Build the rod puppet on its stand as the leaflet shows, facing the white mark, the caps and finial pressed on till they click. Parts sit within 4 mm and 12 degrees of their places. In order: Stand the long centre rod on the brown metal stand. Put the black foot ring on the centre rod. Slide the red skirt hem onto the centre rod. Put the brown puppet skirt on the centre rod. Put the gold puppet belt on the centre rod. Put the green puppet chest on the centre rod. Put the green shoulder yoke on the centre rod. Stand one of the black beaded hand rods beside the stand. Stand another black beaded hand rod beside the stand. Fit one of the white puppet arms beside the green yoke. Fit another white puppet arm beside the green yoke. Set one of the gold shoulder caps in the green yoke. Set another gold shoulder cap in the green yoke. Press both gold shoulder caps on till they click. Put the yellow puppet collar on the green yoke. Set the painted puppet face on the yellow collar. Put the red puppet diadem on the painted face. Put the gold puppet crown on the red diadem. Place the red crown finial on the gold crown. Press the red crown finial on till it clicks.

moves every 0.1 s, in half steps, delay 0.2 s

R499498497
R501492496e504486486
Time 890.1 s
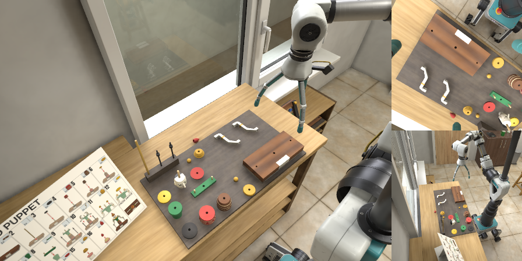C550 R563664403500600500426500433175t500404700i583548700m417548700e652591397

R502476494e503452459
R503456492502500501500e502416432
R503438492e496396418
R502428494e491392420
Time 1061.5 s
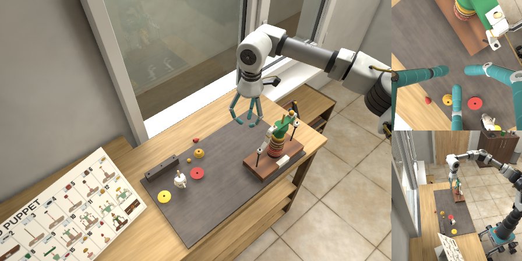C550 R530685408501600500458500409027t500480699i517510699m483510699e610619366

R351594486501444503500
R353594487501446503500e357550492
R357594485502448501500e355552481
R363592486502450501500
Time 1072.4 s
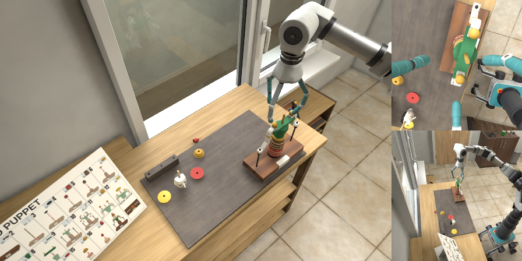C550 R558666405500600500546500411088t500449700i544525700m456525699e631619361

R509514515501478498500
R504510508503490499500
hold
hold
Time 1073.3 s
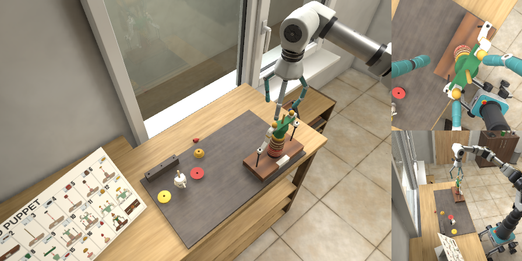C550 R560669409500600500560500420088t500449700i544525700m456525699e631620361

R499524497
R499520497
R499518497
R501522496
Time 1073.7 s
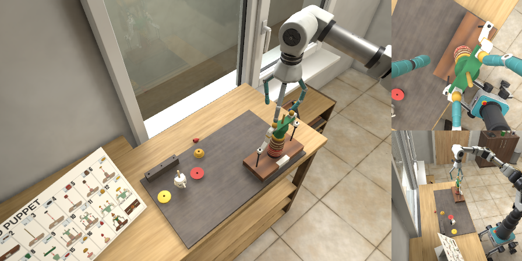C550 R560672409500600500560500420088t500449700i544525700m456525699e632622361

R501532496m499501500
R499540497e511512498
R501540498m499501501
Ri499502502m498502502
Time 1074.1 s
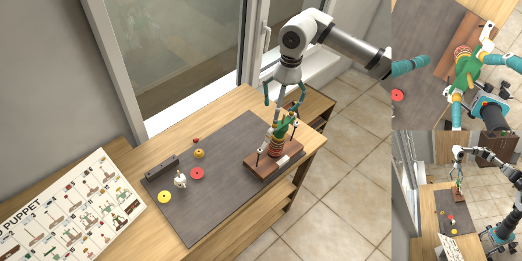C550 R559673409500600500560500420089t500449700i545525698m457525698e632622361

Ri497502503m496502503
R504534505m495503503
R505522503i496503503m495503504
R505508503i496503503m494504504
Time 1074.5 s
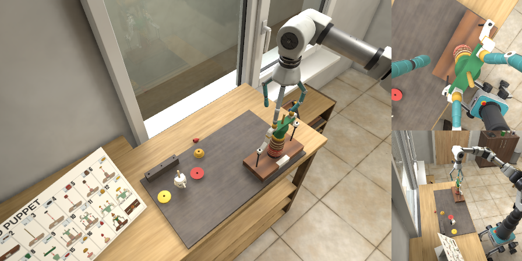C550 R559673408501600499560499420088t500449700i547524698m458524698e631621361

R503496502
R503486499i498502503
R502486497m496502501
hold
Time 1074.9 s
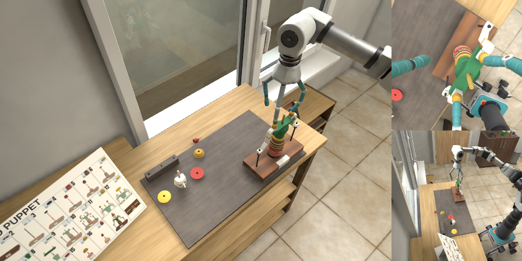C550 R560673409501600499560498420089t500449700i542527700m455527701e631621361

Ri501499499m501499499
Ri502498498m503498498
hold
Rm501499499
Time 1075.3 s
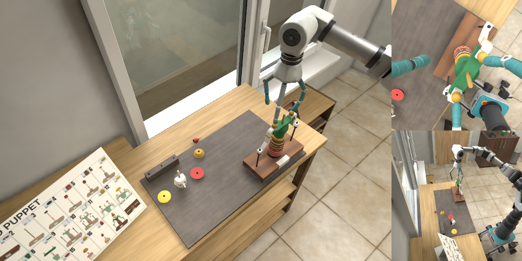C550 R560672409500600500560500420090t500449700i543526700m454526700e631621361

hold
R499492497t500503500i498499500m502499500
R496474495t500508500i493496500m507496500
R487454491t500512500i490494500m511494500
R453454476500506500500t500512500i490494500m511494500
R414468460500512500500t500503499i496498499m503498499
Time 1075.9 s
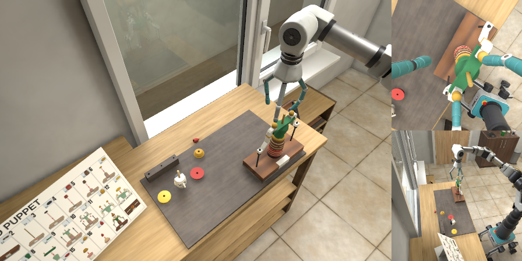C550 R559670409500600500560500420078t500455700i540523700m460523699e631620361

R376498445500520500500t500507498i490495498m509495498e424476517
R354526438500528500500t500501500i499500500m500500501
R348546433500532500500t500504500i496498500m504498500
R346558432500534500500t500499501i502501501m499501501
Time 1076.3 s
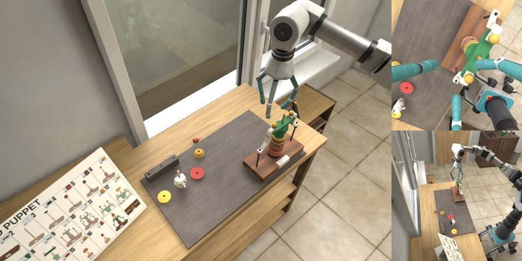C550 R546666404500600500554500416055t500466698i529517698m471517698e620616363

R344562431502536501500
R344564431502536501500
R345564429501536503500e379510506
R347564431499536502500e376514500
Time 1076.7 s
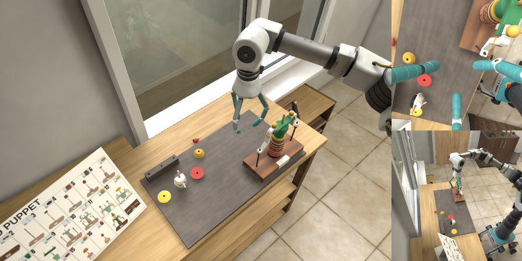C550 R522675394501600500537500407057t500465699i530518699m470518699e602616366

R346566432499538502500e367512491
R346566432502538501500e364520485
R346566432502536501500e361528478
R347566431502534501500e356532468
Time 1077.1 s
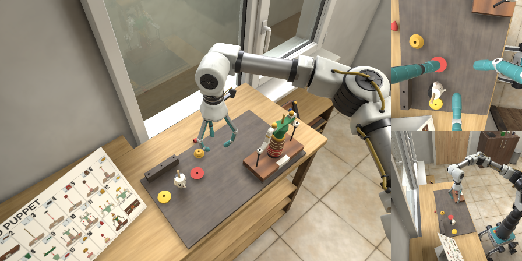C550 R497686383501600499518499402057t500465699i530518699m470518700e581617365

R350574433501534503500
R356582434501532503500
R371596441501528503500
R388608448502520501500
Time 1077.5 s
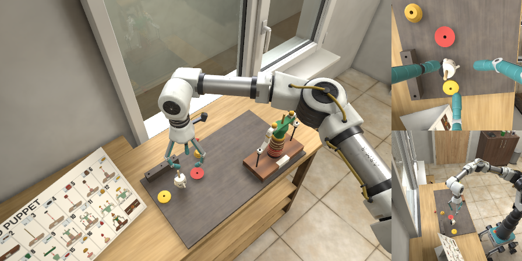C550 R475695374501600500501500400057t500465699i530518699m470518700e563621361

R417610462502512501500
R444606473
R470588483
R485570490
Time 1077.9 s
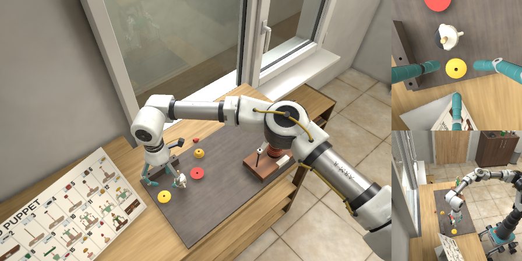C550 R455714365501600500487500401057t500465699i530518699m470518700e542633352

R494542494
hold
hold
hold
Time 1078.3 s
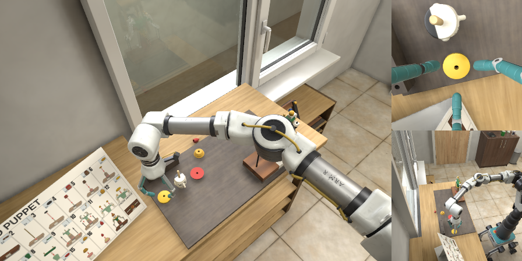C550 R452725364501600500487500401057t500465699i530518699m470518700e539638351

hold
R499514497
R499530497
R499544497
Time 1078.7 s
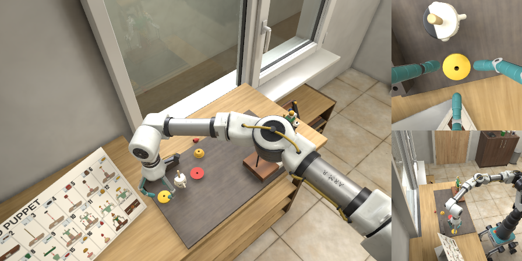C550 R452725364500600500487500401057t500465699i530518699m470518700e540639351

R499548497
R499540497
R502532497
R501518498
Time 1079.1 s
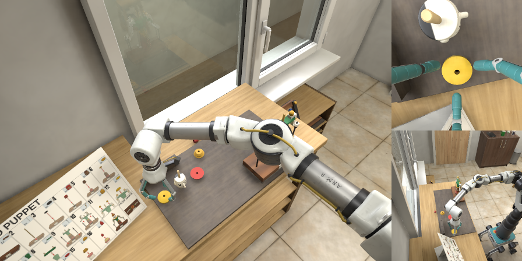C550 R452732364500600500487500401057t500465699i530518699m470518700e539643350

hold
hold
hold
hold
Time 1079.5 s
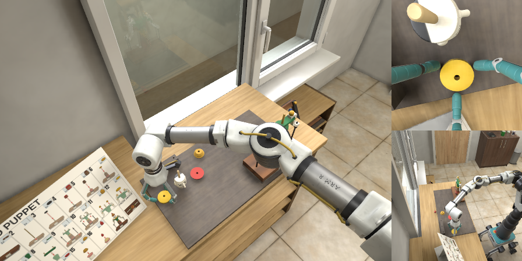C550 R452736364500600500487500401057t500465699i530518699m470518699e539644350

Rt500505500i496497500m504497500
hold
Rt500505500i496497500m504497500
Rt500501500i496498500m504497500
Ri499500500m501500500
Rt500505499i495497499m506497499
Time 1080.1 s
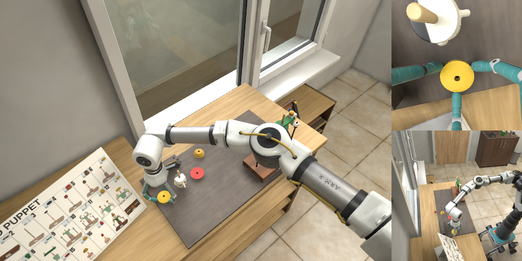C550 R452736364500600500487500401050t500469700i527516700m472516700e539644350

Rt500510498i490494497m511494497
Rt500512497i485491496m515491496
hold
Ri486491496
R499484497
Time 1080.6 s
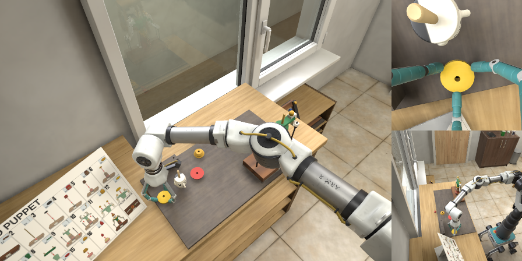C550 R452736364500600500487500401046t500472699i526516699m474516699e539644350

R499462497
R502428497
R508394498
R521366504
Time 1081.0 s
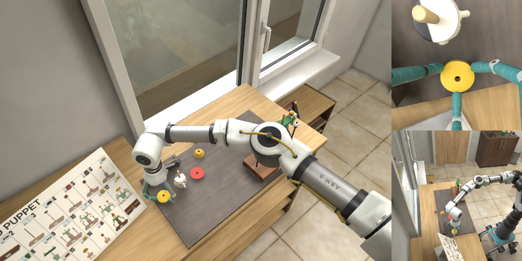C550 R452732364500600500487500401046t500472699i526516699m474515699e539642350

R542350513500502500500
R569348522500504500500
R596358532500506500500
R621380541498508499500
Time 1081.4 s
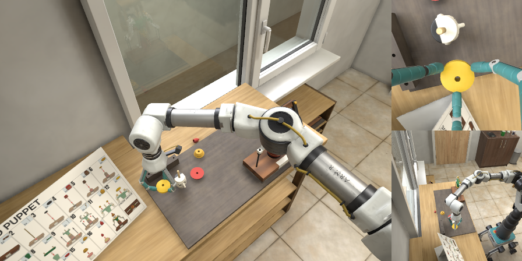C550 R457710366500600500486500401046t500472699i526516699m474515699e546630354

R638402548498510499500e631444545
R650420553498512499500
R656430554498514499500
R658436554499514497500
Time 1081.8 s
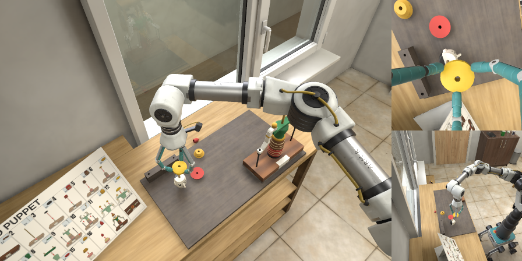C550 R477693374499600500481500402046t500472699i526516699m474515699e567619362

R660438555499514497500
R658438554499514497500
R658436554499514497500
R658438554499514497500t500510498i486490496m515492496e633492494
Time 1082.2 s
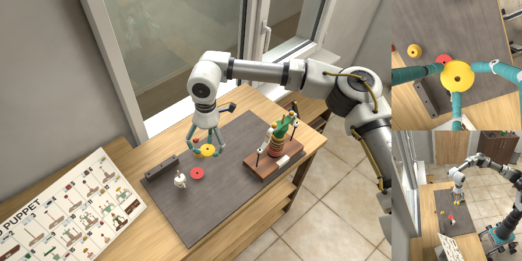C550 R503683383499600500474500404046t500472699i526516699m474515699e591616366

R658438554499514497500e628496488
R656440554500512500500e621500484
R652442552500512500500
R640448549500510500500
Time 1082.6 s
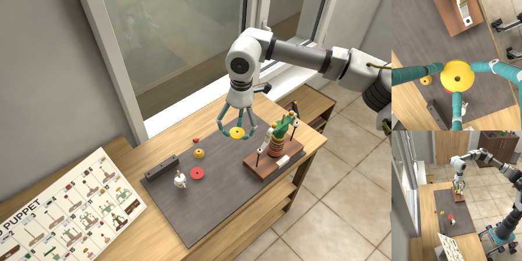C550 R528673393500600500466500406046t500471699i526515699m474516699e612614365

R624456541499510497500
R602468534
R577482524
R552490515
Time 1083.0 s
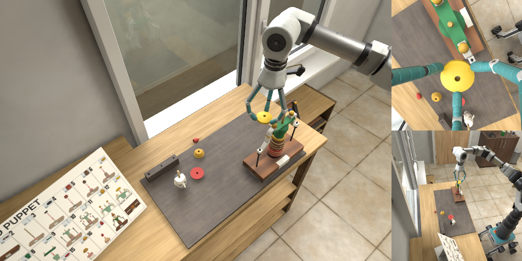C550 R549666400499600500461500408046t500471699i526515699m474516699e627616361

R529496507m513491496
hold
hold
hold
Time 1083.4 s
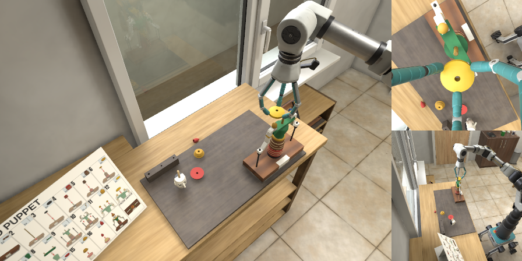C550 R556666403500600500461500408046t500471699i526515699m474515699e631617360

R513500499
R525502502
R537506503501500498500
R537506503
R531506501499500497500
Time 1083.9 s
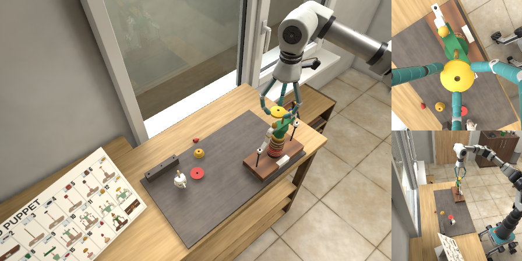C550 R558666403500600500461500408046t500471699i526515699m474515699e633618360

R522506500
R511508498
R506510499
R502512497
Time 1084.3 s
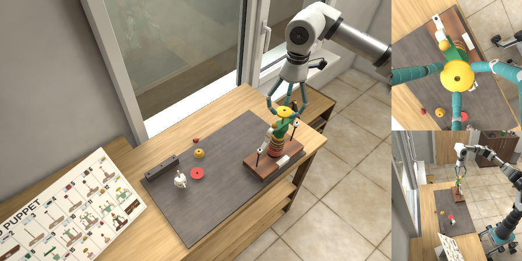C550 R563668404501600500461500408046t500471699i526515699m474515699e635620359

R499514497
R499520494
R499528494
R499538494
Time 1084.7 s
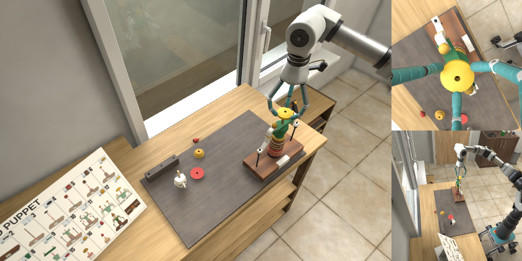C550 R564670404501600500461500408046t500471699i526515699m474515699e636621359

R499544497e511514498
R499542497e512510496
R499536497e508510498
R501522496
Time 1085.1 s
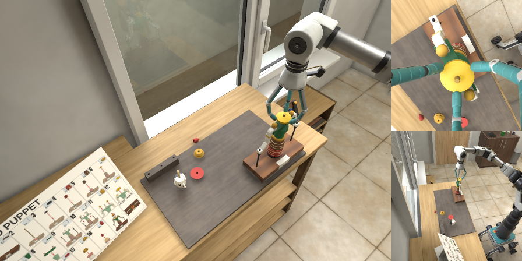C550 R563676404502600500461500408046t500471699i526515699m474515699e637623359

hold
hold
Ri485492496
hold
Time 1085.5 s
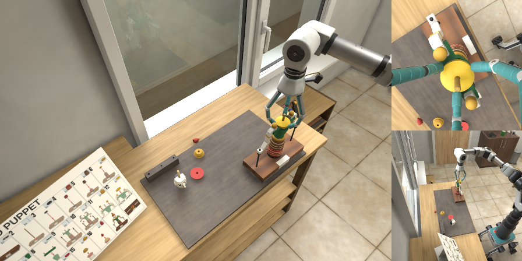C550 R563680404501600500461500408046t500471699i526515699m474515699e638623359

hold
hold
hold
R499498497t500505499i493495498m507496499
Rt500501500i500500501m500500501
